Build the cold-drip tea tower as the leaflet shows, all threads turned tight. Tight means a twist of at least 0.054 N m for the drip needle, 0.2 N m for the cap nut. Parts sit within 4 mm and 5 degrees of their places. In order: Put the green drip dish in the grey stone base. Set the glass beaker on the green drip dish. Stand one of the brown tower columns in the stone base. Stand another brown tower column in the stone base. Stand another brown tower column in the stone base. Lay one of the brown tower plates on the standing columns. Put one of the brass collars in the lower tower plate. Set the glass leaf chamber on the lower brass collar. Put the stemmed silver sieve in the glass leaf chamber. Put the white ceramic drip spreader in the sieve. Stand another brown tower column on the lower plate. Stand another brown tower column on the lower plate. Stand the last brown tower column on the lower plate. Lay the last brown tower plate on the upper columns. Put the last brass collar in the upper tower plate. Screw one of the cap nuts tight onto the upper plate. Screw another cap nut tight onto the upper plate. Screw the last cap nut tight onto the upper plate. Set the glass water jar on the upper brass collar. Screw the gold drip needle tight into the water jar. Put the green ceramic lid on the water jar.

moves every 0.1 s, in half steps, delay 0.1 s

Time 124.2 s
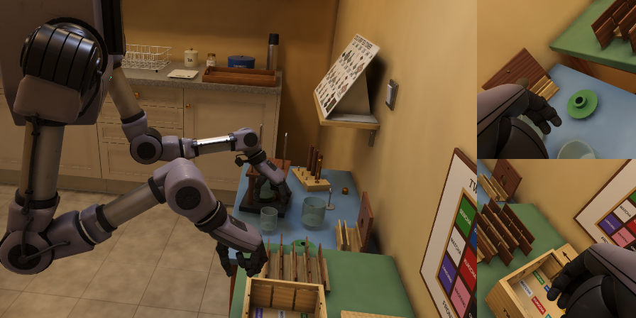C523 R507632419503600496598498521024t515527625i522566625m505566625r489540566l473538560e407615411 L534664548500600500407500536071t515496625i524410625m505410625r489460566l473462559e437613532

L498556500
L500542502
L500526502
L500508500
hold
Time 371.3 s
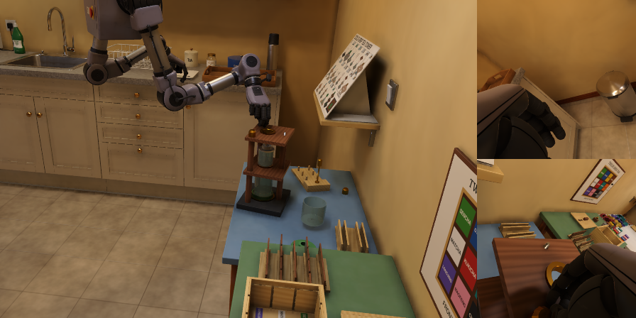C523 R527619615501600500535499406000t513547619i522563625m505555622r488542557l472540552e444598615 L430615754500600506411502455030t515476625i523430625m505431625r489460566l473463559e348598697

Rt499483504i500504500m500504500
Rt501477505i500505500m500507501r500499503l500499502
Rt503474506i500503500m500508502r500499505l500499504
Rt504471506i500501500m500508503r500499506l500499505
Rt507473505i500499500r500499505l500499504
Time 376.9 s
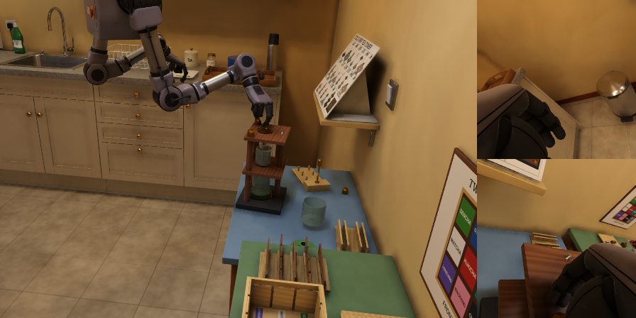C523 R528620621500600500562500421028t515521624i522560623m505568626r488543556l472540551e439599616 L430615754500600506411502455030t515476625i523430625m505431625r489460566l473463559e348598698

Rt500505499
Rt500504499i500503500m500503500r500500501
Rt499501500i501507501m500505500r500498504l500499504
Ri501509501r500497506
R498498500500492498500t498500501i501507501r500497507l500499504
R496500499503478495500i500504501r500499505l500499504
R495502497508468494500i500502501m500499500r500500504l500499504
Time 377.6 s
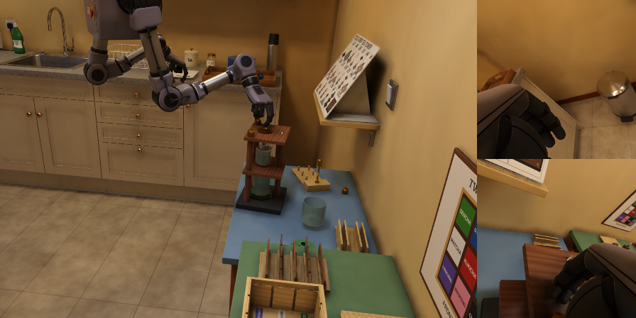C523 R528619621501600501565500424035t515521624i523569625m505573625r489540563l473539555e439599616 L430615754500600506411502455030t515476625i523430625m505431625r489460566l473463559e348598698

R495500497508464492500l500499503
R495500497508464492500t499503500i500501500m500498500l500499502
R495500497510464494500t500504500m500499500
R497500495510464494500t500504500
R497500495510464494500t500505499
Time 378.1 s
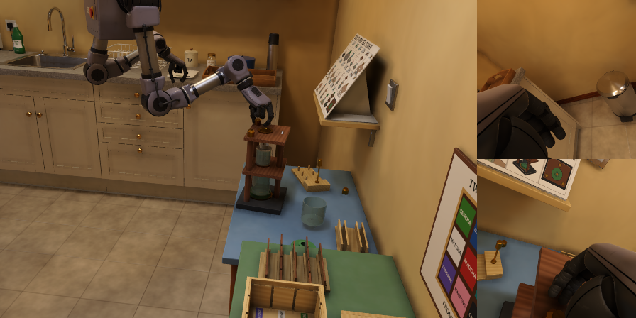C523 R527619621506599510586500449037t514519625i523571625m505571625r489540566l473538559e431601605 L430615754500600506411502455030t515476625i523430625m505431625r489460566l473463559e348598698

R497500497512464495500t500506499
R497500497511464497500t500506499
R499500496511464497500t499506499
R499500496513464497500
R499500496513464499500t499506499m500502501
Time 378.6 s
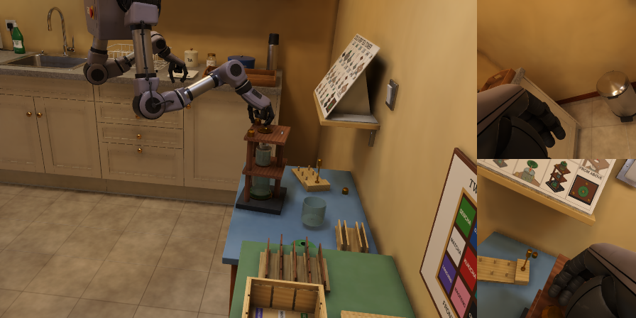C523 R526619621505598520598500479035t515521625i523571625m505570625r489540566l473538559e428598585 L430615754500600506411502455030t515476625i523430625m505431625r489460566l473463559e348598698

R499500498513466499500
R500500500512464501500
R500500500512464501500t501505499m500502501
R500500498514466501500t501504499m500502501
R499502498514464503500t501503499
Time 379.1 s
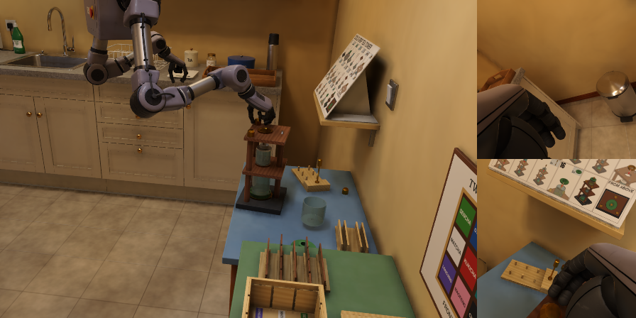C523 R525619621497595530599500511032t514524624i523571625m505571625r489540566l473538559e433588561 L430615754500600505411502455030t515476625i523430625m505431625r489460566l473463559e348598698

R499502498511464505500
R498502500511464505500
R500502500513466505500t500499500i500497500m500497500
R500502498511466505500t500503500i500498500
R500502500509474504500t501516496i499492498m500491497r500500498l500500498
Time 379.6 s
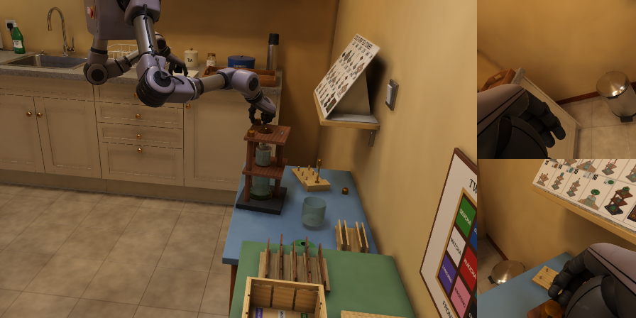C523 R524619621483591537591500542029t515525623i523570625m505570625r489540566l473538559e442573546 L430615754500600506411502455030t515476625i523430625m505431625r489460566l473463559e348598698

Rt503530490i499485496m500486495r500500497
Rt503531488i499485496m500486495r500500497l500500497
R502498500500500500500t503523492i499489497m500491497r500500497
Rt504528488i499487496m500488495r500500497l500500498
Rt505534484i499483494m500485493l500500498
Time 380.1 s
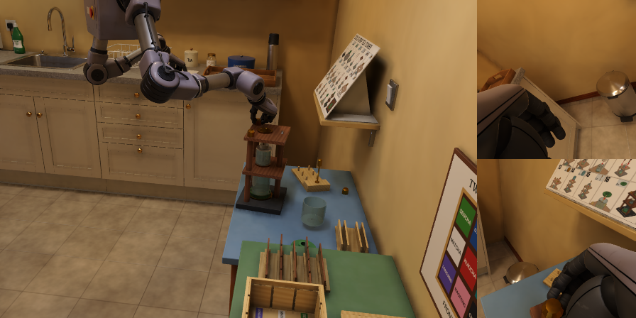C523 R524619620478590538587500550018t515531623i522565624m505564624r489540562l473538556e446569543 L429615754500600506411502455030t515476625i523430625m505431625r489460566l473463559e348598698

R500500500500510500500t505535483i499482494m500484493r500500497l500500498
R500500500500524500500t506538482i498480493m500481492l500501498
R500500500500534500500r500501497l500501498
R500500500500538500500
R498502500500538500500t509538481l500501498
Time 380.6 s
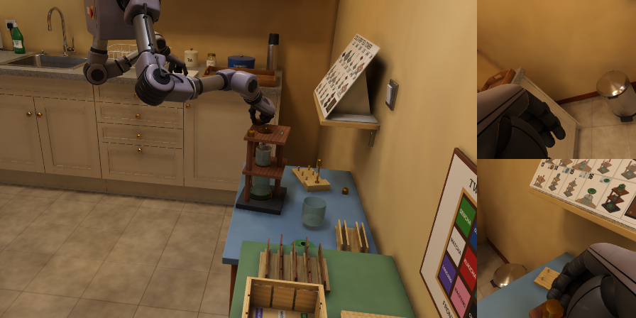C523 R524619621485590541594500534017t512532623i522565625m505564625r488541558l473539553e442571544 L429615754500600506411502455030t515476625i523430625m505431625r489460566l473463559e348598698

R498502500500538500500r500501499
R500502498500538500500
R499502498500540500500
R498502500500540500500
R498502501500538500500t512537481i498480492m500481490r500501499l500501499
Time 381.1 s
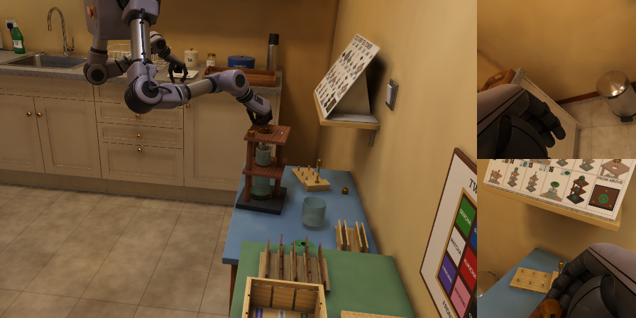C523 R524619620499590544600500501016t510533623i522565625m505563625r488542556l472539551e432581551 L430615754500600506411502455030t515476625i523430625m505431625r489460566l473463559e348598698

R498502501500540500500
R498502501500540500500t515536482
R499502506500540500500
R498502508500538500500t514534484m500484492
R500500510500528498500t505517494i499490497m500496498
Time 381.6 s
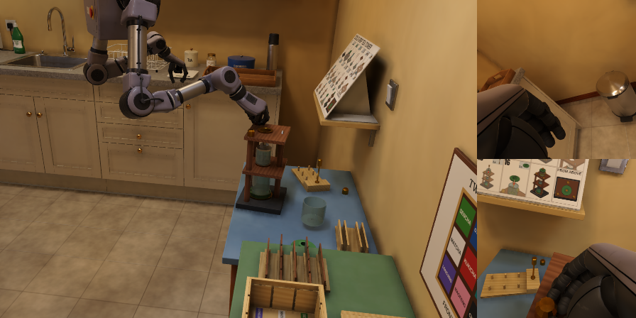C523 R523619619513590541595501468008t513535622i522565625m505553619r488543555l472540550e423592567 L429615754500600506411502455030t515476625i523430625m505431625r489460566l473463559e348598697

R504498507500514498500t497498500i500499500m500513507
Rt497496500i500499500m500514507
Rm500510504
Rt500498500i500501500m500506502
R501500502500502500500t501499500i500502500m500504500
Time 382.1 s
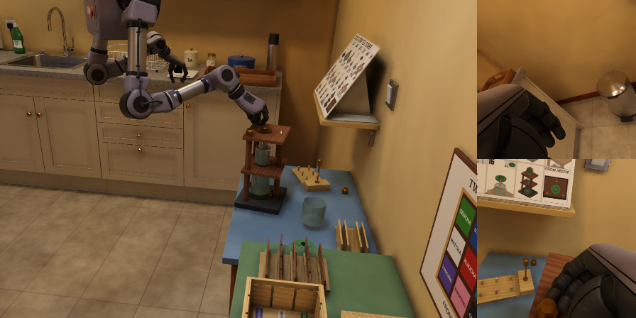C523 R523619620518590540591500459017t509532622i522566625m505562624r488543555l472540550e420596576 L430615754500600506411502455030t515476625i523430625m505431625r489460566l473463559e348598698

Rt501498500i500503500
Rt501498500i500501500
Ri500499500
Ri500498500
Ri500498500
Rt500501500
Rt499500500i500501500m500501500
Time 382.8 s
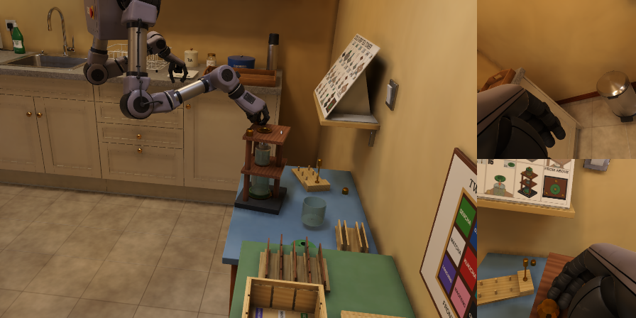C523 R523619621518590540591500458021t510529622i522567625m505565624r488543555l472540550e420596577 L430615754500600506411502455030t515476625i523430625m505431625r489460566l473463559e348598698

Rt502495501i500504500m500505501r500498504l500499503
Rt503494501m500505501r500499505l501497505
Rt504494502i500503500m500504501r500500506l501498506
Rt503497501m500503501r500499506l500499505
R500500500500490500500i500501500r500499505l500500504
R502500499500476500500r500499504
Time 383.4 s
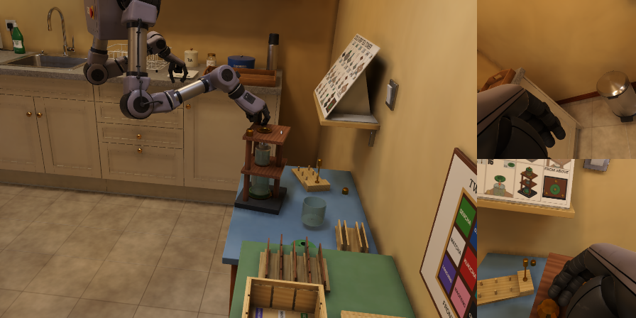C523 R523619621518590540591500459033t514523624i523571625m505570625r489541563l473538557e420596577 L430615754500600506411502455030t515476625i523430625m505431625r489460566l473463559e348598698

R504502499500466500500m500502501
R504502499500462500500
R502502500502462500500m500503501
R502500500502464500500
R503500503502464500500
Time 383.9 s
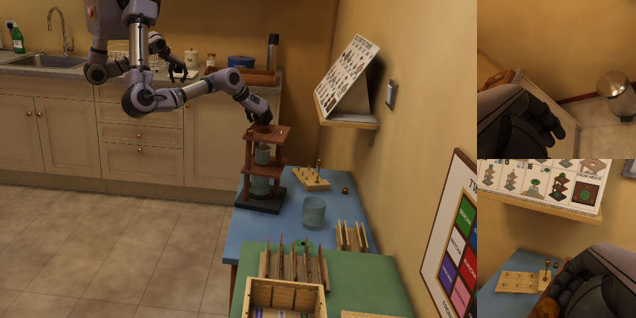C523 R524619621505590543599500489033t515523624i523571625m505570625r489541566l473538559e426588561 L430615754500600505411502455030t515476625i523430625m505431625r489460566l473463559e348598698

R503502503500462500500m500503501
R504502501500462500500
R504502501500462502500
R503502503501464502500
R503502503502464500500t500499500
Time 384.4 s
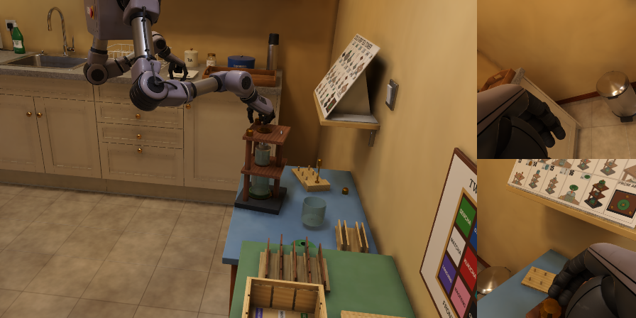C523 R524619621490590542597500524033t515523624i523571625m505571625r489541566l473538559e437577548 L430615754500600506411502455030t515476625i523430625m505431625r489460566l473463559e348598698

R501502502500464500500t500503500i500497500m500498501
R501502502500464500500t501505500m500498500
R501502502500472500500t502519496i499491498m500492498r500500498l500500498
Rt503532488i499484495m500485494r500500497
Rt503531487i499484495m500485494r500500497l500500497
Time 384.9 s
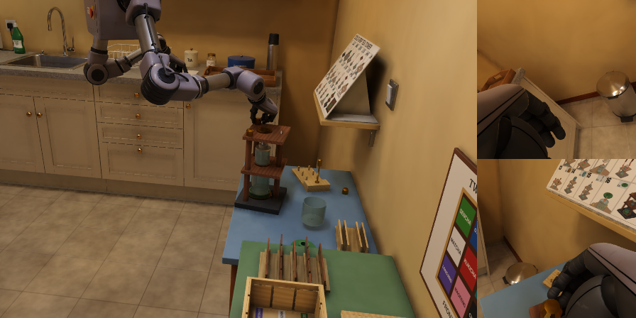C523 R524619621478590537586500551021t515530623i522566624m505566624r489541565l473538558e446571545 L430615754500600506411502455030t515476625i523430625m505431625r489460566l473463559e348598698

Rt502521492i499488497m500491497r500500497
Rt503523492i499487497m500490497r500500497l500500498
Rt504533485i498481494m500485494l500500498
R500500502500508502500t505535483i498480493m500484493r500500497l500500498
R500500502500524502500t505538481i498478492m500482492l500501498
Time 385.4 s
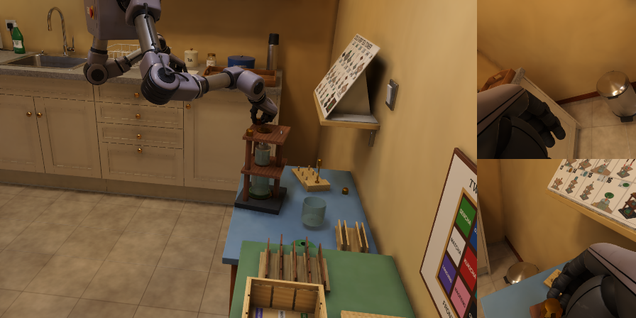C523 R524619621478590537587500550018t515531623i522565625m505564624r489541561l473538555e446570545 L430615754500600506411502455030t515476625i523430625m505431625r489460566l473463559e348598698

R498500500500534500500r500501497l500501498
R498502500500536498500
R499502498500536500500
R499502498500538500500t510538481m500481491r500501498l500501499
R498502500500538500500
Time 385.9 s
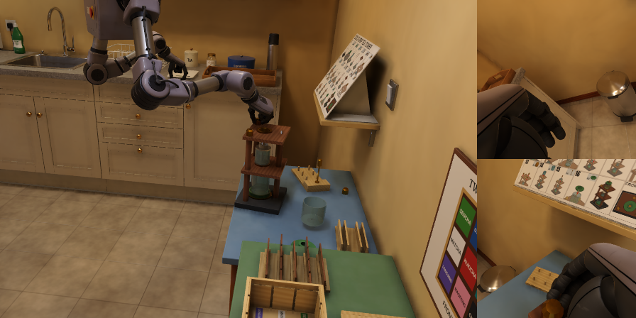C523 R524619622490590542597500522016t510532623i522564625m505564624r488542557l473539552e438576547 L429615754500600506411502455030t515476625i523430625m505431625r489460566l473463559e348598698

R498502500500538500500t513537482r500501499l500501499
R498502500500538500500
R498502501500538500500
R497502503500538500500
R498502508502538500500t513536482i498477491
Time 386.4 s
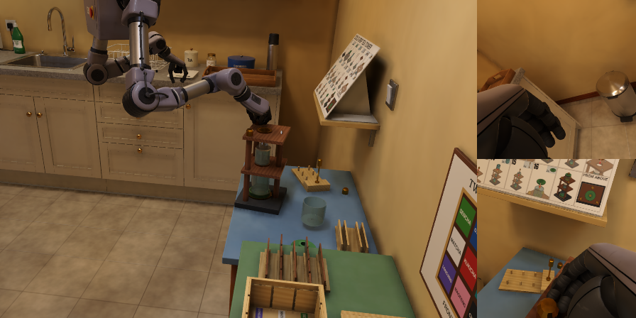C523 R524619620505590543599500488013t511534623i522564625m505560623r488543556l472540551e428586558 L430615754500600506411502455030t515476625i523430625m505431625r489460566l473463559e348598698

R498502510502538500500
R500500510500538498500t512530485i498478491m500496498
R502500509500528498500t506515495i499489497m500502501
R504498509500514498500t499499500i500501500m500503502
Rt499498500m500504501
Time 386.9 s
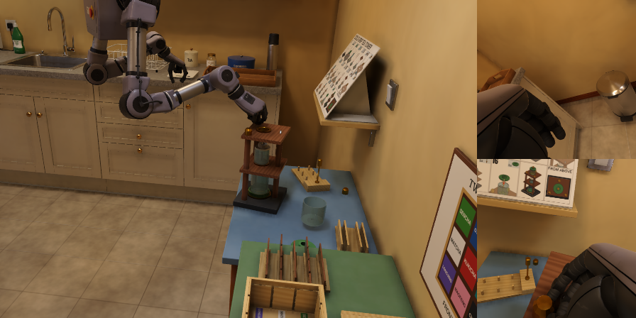C523 R523619621517590540592500460004t512537622i522565625m505549618r488543556l472540551e420596576 L429615754500600506411502455030t515476625i523430625m505431625r489460566l473463559e348598697

Rt500498500i500501500m500503501
Rt502499500i500501500m500503501
Rt502499500i500502500m500503501
Rt503497500i500504500m500506501
Rt503497500i500503500m500506501
R501500502i500501500m500505501
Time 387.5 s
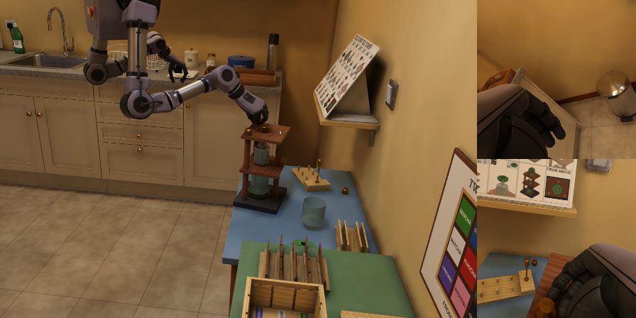C523 R523619621518590539591500460014t510532622i522568625m505554619r488543556l472540551e420596578 L429615754500600506411502455030t515476625i523430625m505431625r489460566l473463559e348598698

Rt502499500i500499500
Ri500498500m500499500
hold
Rt500501500
hold
Rt500501500m500501500
R498486493t501495501i500503500m500508503r500498505l500499504
R494464484t503496502i500501500m500509505r500499505l501498505
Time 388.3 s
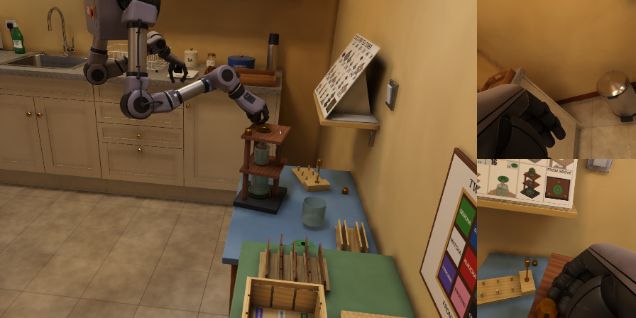C523 R523619621518590540591500460019t512529622i522568625m505558620r488543556l472540551e420596578 L430615754500600506411502455030t515476625i523430625m505431625r489460566l473463559e348598698

R482450481496492501500t502493502i500503500m500511504r500499505l501498506
R466448487491480504500t501495501i500504500m500508502r500499505l500499504
R457458498487470503500t500496500m500506501r500499505l500500503
R453472505483468502500
R458488512481468501500
